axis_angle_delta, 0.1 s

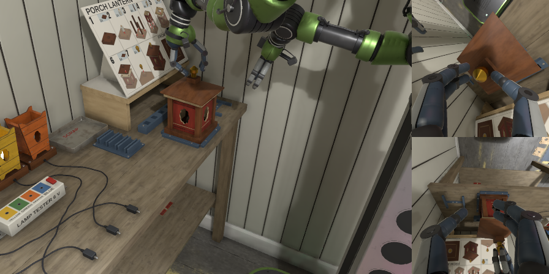R 357 -273 216, 34 5 -94, -15 99 0, 46, tips 0 -32 146, 12 31 146, -12 31 147. L 539 -191 239, -31 -22 -93, 75 54 -38, 37, tips 0 28 145, 12 -27 146, -12 -27 146. Base. Camera 71 751 668, 33 -77 -55, -90 -43 6

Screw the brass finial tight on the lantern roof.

right position: 0.0 0.0 0.0; gripper: 4.6; thumb: 0.0 0.0 0.0; index: 0.0 0.0 0.0; middle: 0.0 0.0 0.0
left position: 0.0 0.2 0.0; rotation: 0.00 0.00 1.00 34.0; gripper: 3.7; thumb: 0.0 0.1 0.0; index: 0.0 0.0 0.0; middle: 0.0 0.0 0.0
